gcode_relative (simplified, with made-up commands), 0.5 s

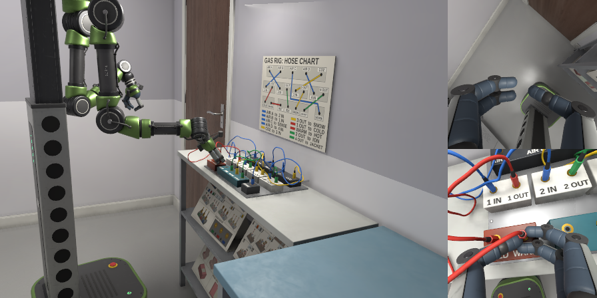R 546 -276 893, 59 -5 -81, -21 -98 -9, 0, tips 0 -8 127, 12 12 131, -12 -1 125. L 358 342 1058, 11 33 -94, 48 -84 -24, 16, tips 0 17 130, 12 -16 131, -12 -16 130. Base. Camera -287 -1556 1334, 54 81 -24, 84 -55 3

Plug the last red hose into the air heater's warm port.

T1 G91 G1 X1.3 Y1.9 Z-0.3
